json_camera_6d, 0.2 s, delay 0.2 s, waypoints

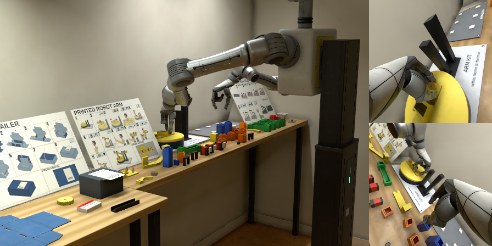R 188 -85 2525, 1 98 20, -99 -2 14, 20, tips 14 25 134, 17 76 135, 7 47 80, -11 43 71. L -75 35 2472, 0 98 20, 25 20 -95, 22, tips 15 -30 135, 26 -67 136, 7 -70 135, -11 -43 71. Base. Camera 604, 0 -98 -20
{"right": {"position": [0.188, -0.085, 2.525], "rotation": [-0.145, 0.194, -0.970, -0.989, -0.023, 0.143], "gripper": 0.020, "thumb": [0.014, 0.025, 0.134], "index": [0.017, 0.076, 0.135], "middle": [0.007, 0.047, 0.080], "ring": [-0.011, 0.043, 0.071]}, "left": {"position": [-0.075, 0.035, 2.472], "rotation": [0.969, -0.051, 0.240, 0.246, 0.195, -0.949], "gripper": 0.022, "thumb": [0.015, -0.030, 0.135], "index": [0.026, -0.067, 0.136], "middle": [0.007, -0.070, 0.135], "ring": [-0.011, -0.043, 0.071]}, "base": [0.000, 0.000, 0.000]}

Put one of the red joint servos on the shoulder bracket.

{"right": {"position": [0.188, -0.086, 2.526], "rotation": [-0.145, 0.194, -0.970, -0.989, -0.023, 0.143], "gripper": 0.021, "thumb": [0.014, 0.025, 0.134], "index": [0.017, 0.076, 0.135], "middle": [0.007, 0.047, 0.079], "ring": [-0.011, 0.044, 0.070]}, "left": {"position": [-0.077, 0.035, 2.470], "rotation": [0.997, 0.011, -0.075, -0.076, 0.192, -0.978], "gripper": 0.002, "thumb": [0.019, -0.061, 0.123], "index": [0.024, -0.054, 0.130], "middle": [0.006, -0.054, 0.129], "ring": [-0.011, -0.044, 0.067]}, "base": [0.000, 0.001, 0.000]}
